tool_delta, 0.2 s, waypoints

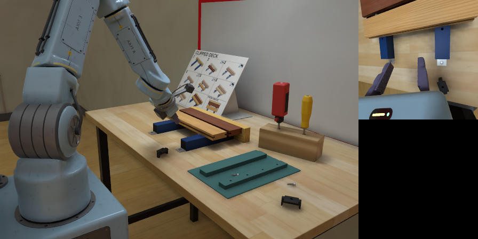R -13 333 1039, 34 77 53, 64 23 -73, 56. Base. Camera 431, 0 31 95, 100 0 0

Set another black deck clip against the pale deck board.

R473510490478499529500 B500500500
